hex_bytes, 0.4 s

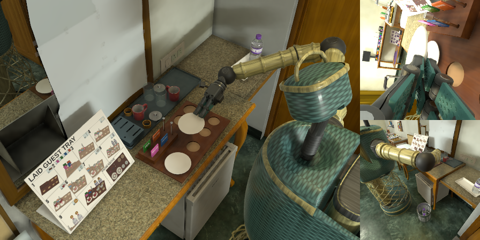R 95 1268 1201, -57 35 -75, 22 94 27, 4. Base. Camera 2178, 0 74 68, 100 0 0

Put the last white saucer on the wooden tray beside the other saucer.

71CA929F98267527AFFFF800800800
